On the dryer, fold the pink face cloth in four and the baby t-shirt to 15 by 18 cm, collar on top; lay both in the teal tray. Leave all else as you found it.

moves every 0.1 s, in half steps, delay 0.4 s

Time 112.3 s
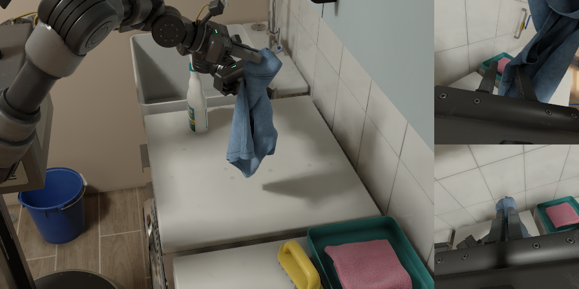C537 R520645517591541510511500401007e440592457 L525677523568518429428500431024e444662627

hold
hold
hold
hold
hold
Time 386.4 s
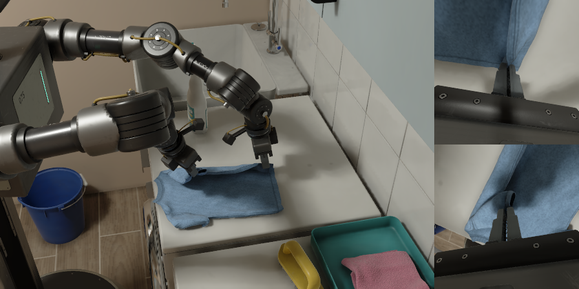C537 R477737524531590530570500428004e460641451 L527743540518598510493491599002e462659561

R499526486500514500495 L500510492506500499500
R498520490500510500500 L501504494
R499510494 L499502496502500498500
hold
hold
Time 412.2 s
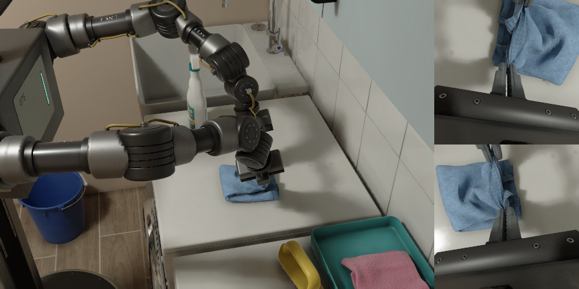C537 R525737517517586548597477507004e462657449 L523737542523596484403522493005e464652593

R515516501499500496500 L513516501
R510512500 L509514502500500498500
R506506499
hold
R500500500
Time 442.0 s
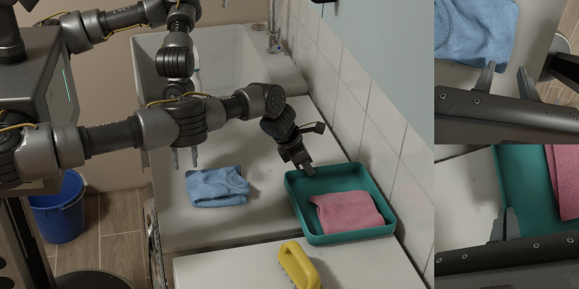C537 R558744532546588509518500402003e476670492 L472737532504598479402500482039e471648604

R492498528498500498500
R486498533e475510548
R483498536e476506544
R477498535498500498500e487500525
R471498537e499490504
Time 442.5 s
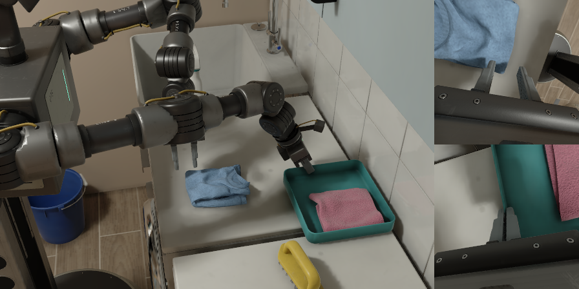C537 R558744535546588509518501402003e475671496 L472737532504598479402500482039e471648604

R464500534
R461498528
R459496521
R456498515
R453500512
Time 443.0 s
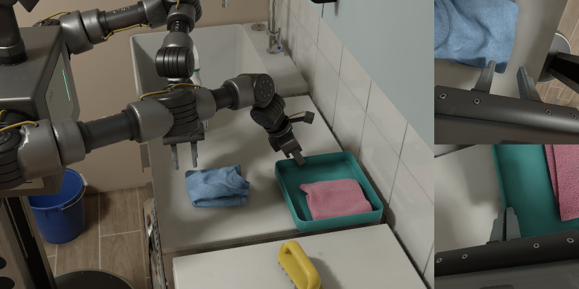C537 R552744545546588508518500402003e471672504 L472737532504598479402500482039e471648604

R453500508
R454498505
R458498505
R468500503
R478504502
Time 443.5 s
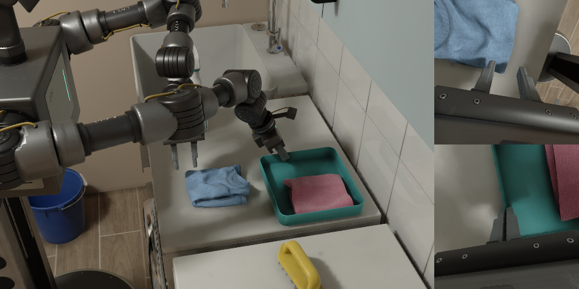C537 R541744550547588508518500402003e475668496 L472737532504598479402500482039e471648604

R488504500
R494504501
R498502500
hold
hold
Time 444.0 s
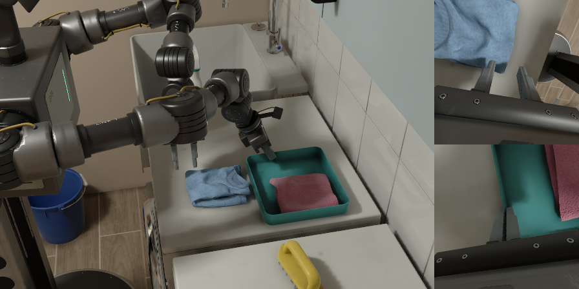C537 R533744551546588508518500402003e477667491 L472737532504598479402500482039e471648604

R500500500502500500511
hold
R500500498500500500500
hold
R500500500500500500511
hold
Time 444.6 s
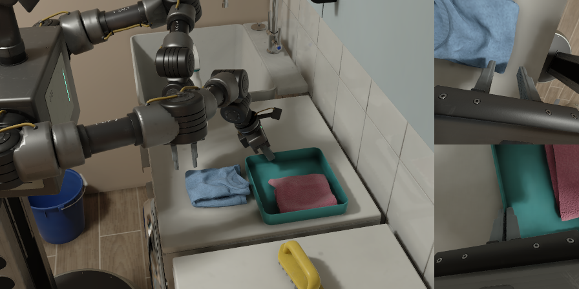C537 R532745551546588508518500402003e477667491 L472737532504598479402500482039e471648604

R500500500500500500504
hold
R498496500
R498486500
R500472500500500500504
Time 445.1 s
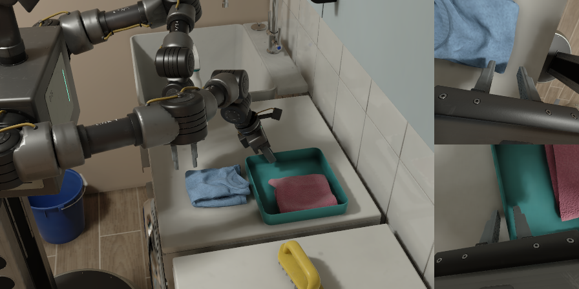C537 R532745551546588508518500402025e477667491 L472737532504598479402500482039e471648604

R500458500
R500452498
R498460488500492500500
R497470476500484500500
R496472462500476500500
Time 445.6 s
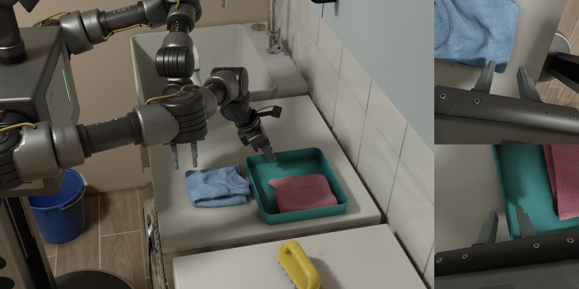C537 R532742551546588508518500402033e477666491 L472737532504598479402500482039e471648604

R497466454500470500503
R494464452500468502500
R492462453502466502504
R493464455502466502500
R495464454500468500500
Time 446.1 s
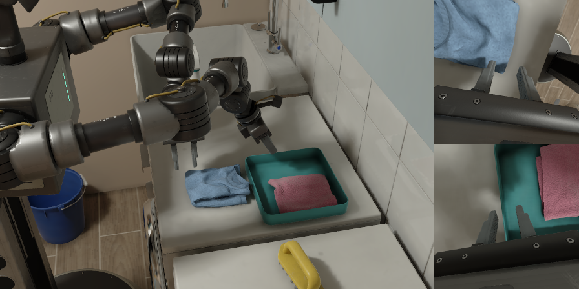C537 R532732546546588513528500404033e479659482 L472737532504598479402500482039e471648604

R494470462500474500500
R494478473500482500500
R497488486500490500500
hold
hold
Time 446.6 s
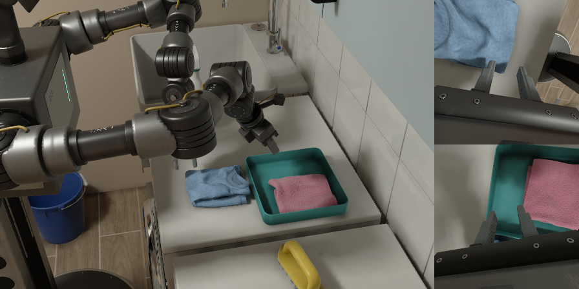C537 R530723534540588526555500416037e482652460 L472737532504598479402500482039e471648604

hold
hold
R500502498
hold
hold
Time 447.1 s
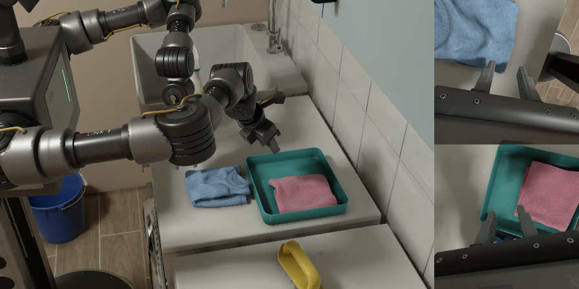C537 R529720531537588529562500421037e481651454 L472737532504598479402500482039e471648604

hold
R510500490498506502500
R520502478497512505500
R530504465497518507500
R534506458498522509500
R536508456496524509500
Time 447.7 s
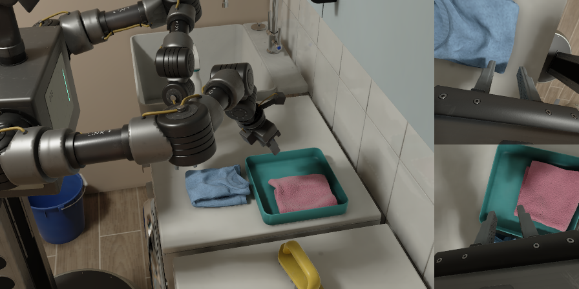C537 R529720530537588529562500421037e481651454 L472737532504598479402500482039e471648604

R534510456494524509500
R532514459496524509500
R531516461496526509500
R529518463496526509500
R529520463496524509500
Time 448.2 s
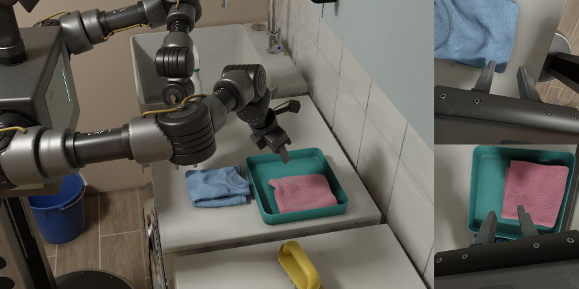C537 R537722522535591521548502412037e481651455 L472737532504598479402500482039e471648604

R527524464493522507500
R528528466493520507500
R525542470496512509500
R523554473498506509500
R518554478499500506500
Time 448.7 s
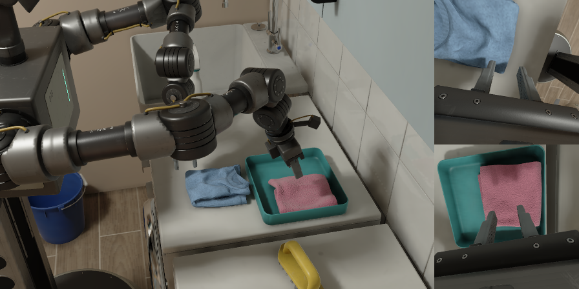C537 R545726511531595510527502404037e482653461 L472737532504598479402500482039e471648604

R513544483
R506524491
R502508498498500500500
hold
hold
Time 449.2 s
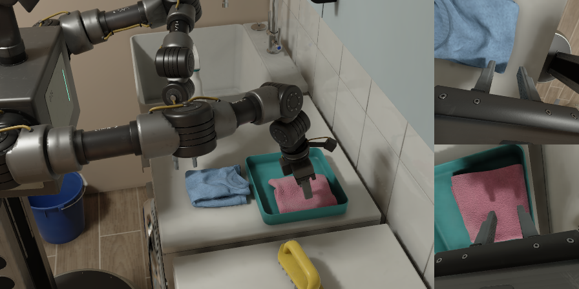C537 R551737504524597505518500402037e482661471 L472737532504598479402500482039e471648604

R502500498
R502510498
R500518498502502500500
R500524500
R502520500
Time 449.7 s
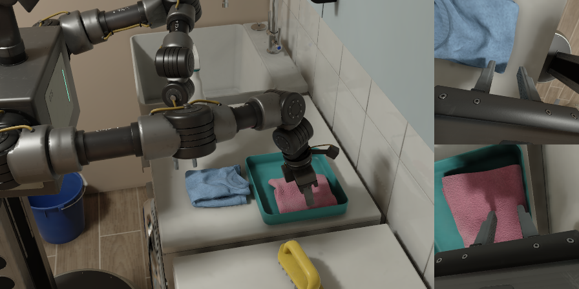C537 R551741503523597504519500402037e481663473 L472737532504598479402500482039e471648604

R500518500
R500514500
R498508500
R498502500
hold
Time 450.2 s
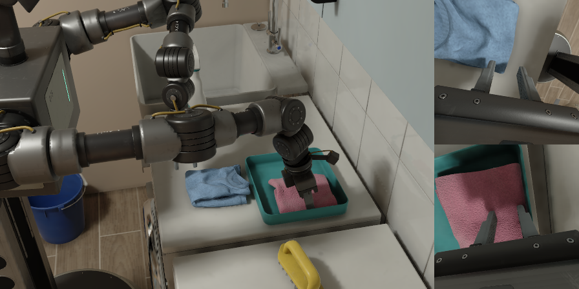C537 R552745503524597505518501402037e482666473 L472737532504598479402500482039e471648604

hold
R498502502
R497502507
R497502513
R495502517
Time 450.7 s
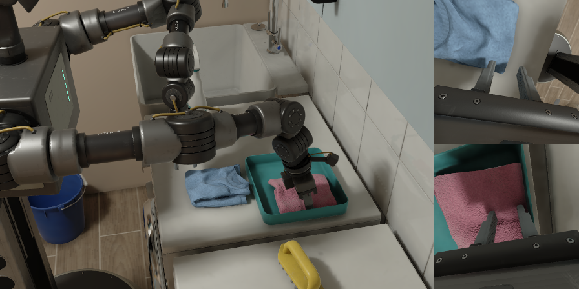C537 R552746503524597505518501402036e482667472 L472737532504598479402500482039e471648604

R495502524
R495502526
R495502526
R495502524
R494502522
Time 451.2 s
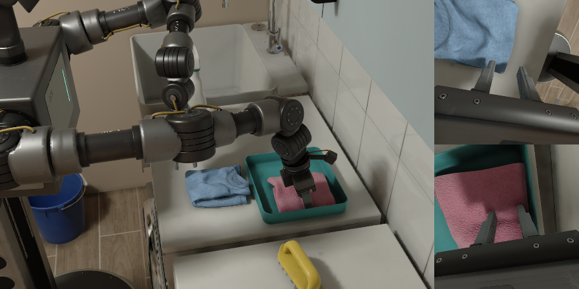C537 R551746505524597505518501402037e481667474 L472737532504598479402500482039e471648604

R496502519
R497502515
R498500511
hold
hold
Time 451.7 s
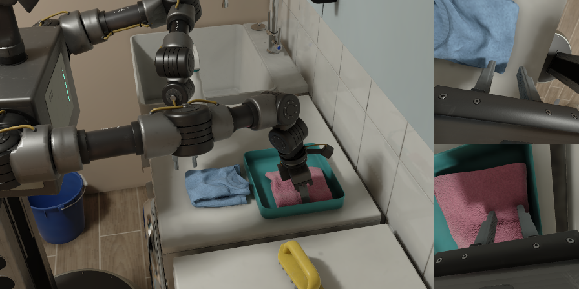C537 R550746511524597505518501402037e480667480 L472737532504598479402500482039e471648604

R500502502
hold
hold
R500492500
R500482498498500498494
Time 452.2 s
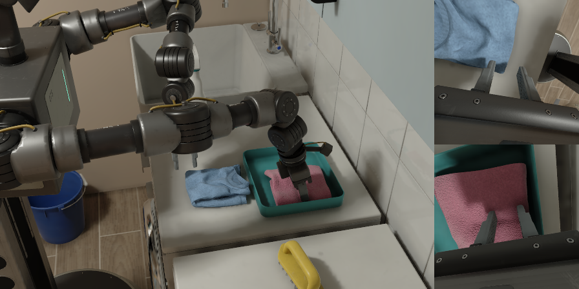C537 R550746513524597505518500402037e480668482 L472737532504598479402500482039e471648604

R501476494491500498500
R501478487483500497490
R502482481479500496500
R504486479478500494495
R503492477479500496500e487502535
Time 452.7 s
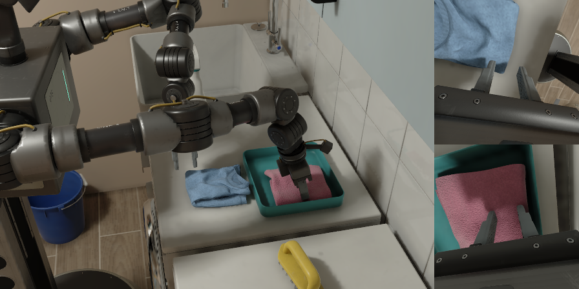C537 R550743512524597504518499402036e480666482 L472737532504598479402500482039e471648604

R503498483483500497500e486506533
R502504491e493508518
R501512496
R500518498
R500518498
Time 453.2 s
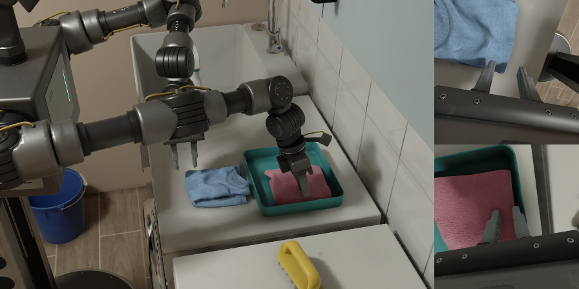C537 R551740507527595486518481403022e477665491 L472737532504598479402500482039e471648604

R500510498
hold
hold
R500500500
hold
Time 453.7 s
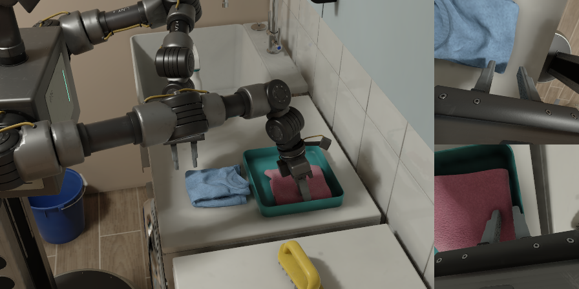C537 R551743507527595484517479404022e476668493 L472737532504598479402500482039e471648604

R500504500
R500506500
R500506500
R500502500
hold
hold
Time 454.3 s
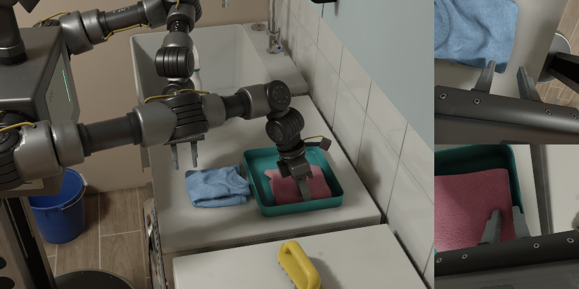C537 R551744506528595484517479404022e476668493 L472737532504598479402500482039e471648604

R498502500500500500504
R498502502
R499500504500500500508
R499500506
R499500504500500500505
R499502504
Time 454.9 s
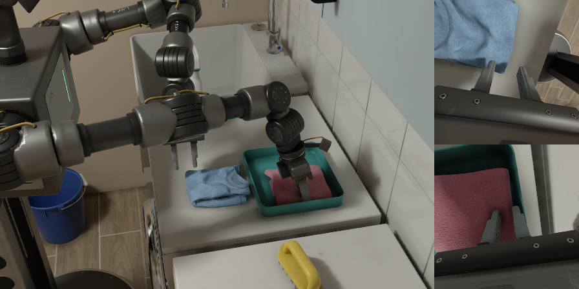C537 R551744507527595484517479404022e476669493 L472737532504598479402500482039e471648604

R499500504500500500504
R499502504
R499500504500500500504
R499502506
R499500506500500500504
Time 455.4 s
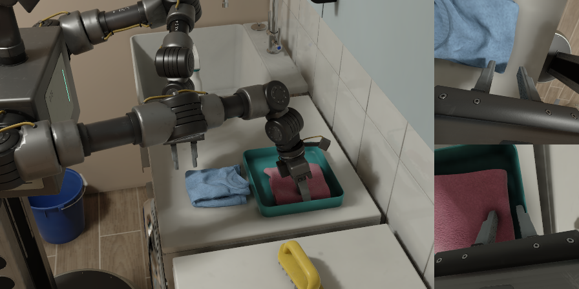C537 R551744508527595484517479404034e475669495 L472737532504598479402500482039e471648604

hold
R500500502
R500502502
hold
hold
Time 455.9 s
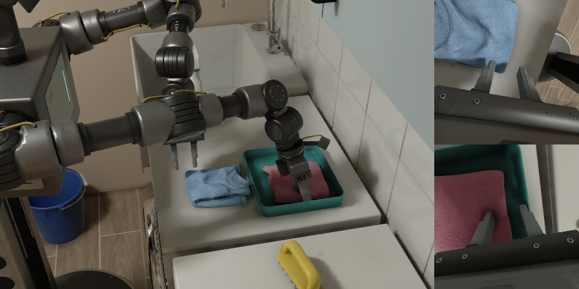C537 R550745509527595485517479404046e474670496 L472737532504598479402500482039e471648604

R498502500500500500496
R498504500504498501500
R498506502511498502492
R500504502515500503500
R498504502519500504500
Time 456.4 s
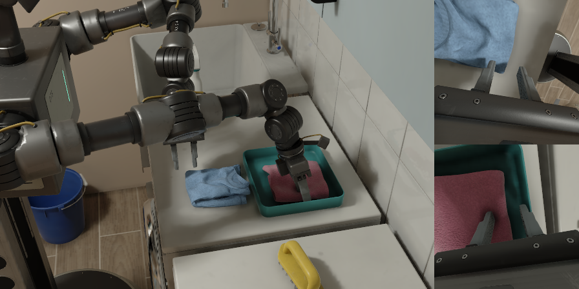C537 R550744509527595485517479404046e474671497 L472737532504598479402500482039e471648604

R499506504519500504500
R499504504519500504495
R499504504519500504500
R500504502519500502496
R499504504515500503500
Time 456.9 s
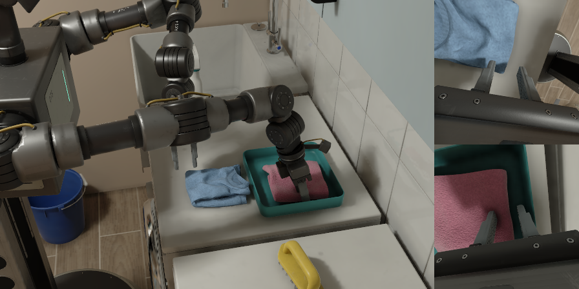C537 R550745510525597496518491402037e478667488 L472737532504598479402500482039e471648604

R499504504511500504495
R499502506507500503500
R499502506502500500495
R499502506
R499502504496500499496
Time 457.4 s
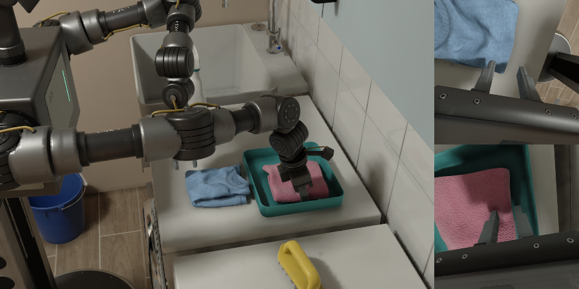C537 R550746511523597510518506402024e481666475 L472737532504598479402500482039e471648604

R499502504494500499500
R499502506491500498493
R498502509489500498493
R498502509489500498495
R499502506494500499495
